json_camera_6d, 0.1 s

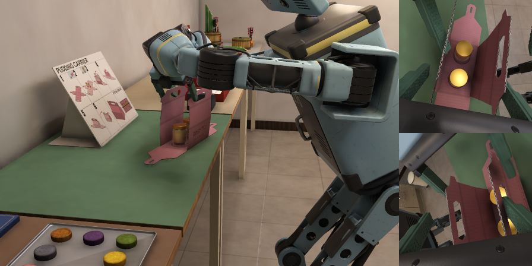R -41 -159 1604, 15 88 -46, -78 39 49, 110. L -69 -122 1570, 26 63 73, 90 11 -41, 110. Base. Camera 517, 0 -96 -29
{"right": {"position": [-0.041, -0.159, 1.604], "rotation": [-0.610, -0.283, -0.740, -0.778, 0.388, 0.493], "gripper": 0.110}, "left": {"position": [-0.069, -0.122, 1.570], "rotation": [0.344, -0.768, 0.540, 0.903, 0.113, -0.415], "gripper": 0.110}, "base": [0.000, 0.000, 0.000]}

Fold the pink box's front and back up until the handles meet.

{"right": {"position": [-0.044, -0.160, 1.605], "rotation": [-0.610, -0.283, -0.740, -0.779, 0.388, 0.493], "gripper": 0.110}, "left": {"position": [-0.070, -0.122, 1.570], "rotation": [0.344, -0.768, 0.540, 0.905, 0.118, -0.409], "gripper": 0.110}, "base": [0.000, 0.000, 0.000]}
